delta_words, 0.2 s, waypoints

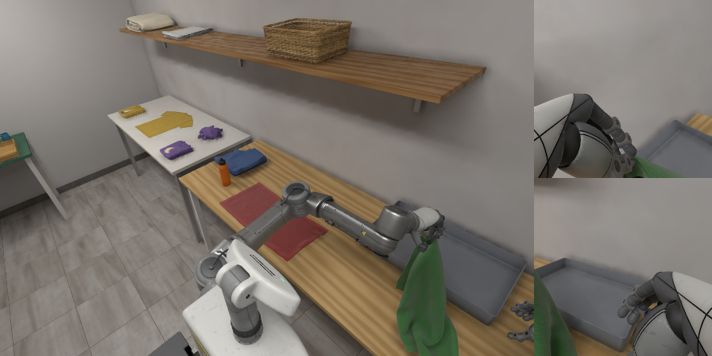R 620 874 430, -31 86 41, 67 -11 74, 63, tips 12 11 134, 25 90 135, 7 91 135, -11 91 131. L 461 744 652, 35 92 18, -81 39 -43, 0, tips 19 -49 132, 26 -62 136, 6 -61 135, -11 -55 132. Base. Camera 1131, -5 58 81, 100 9 0

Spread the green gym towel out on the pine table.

R left 6 up 5 away 2 tipaway 2 tipleft 2 open 1t500500500i500499500m500499500r500499500 L left 8 up 35 away 6 tipaway 1 tipright 2t502477488i496519492m501509495r500500500 B500500500
